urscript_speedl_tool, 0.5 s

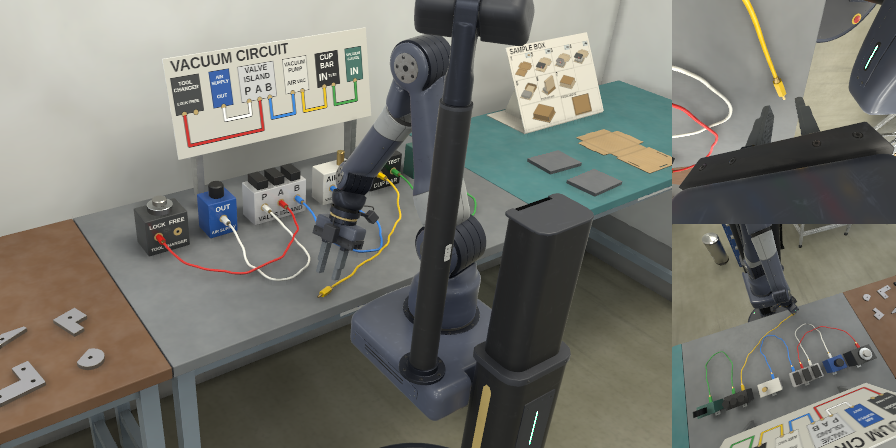R 18 942 1355, -22 93 -28, 78 0 -62, 34. Base. Camera 1867, 2 52 86, 100 -4 0

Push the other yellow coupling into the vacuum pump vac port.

speedl(in_tool([0.014, -0.003, 0.036, 0.00, 0.00, 0.00]), a=5)
rq_move(176)
set_base([0.000, 0.000, 0.000])
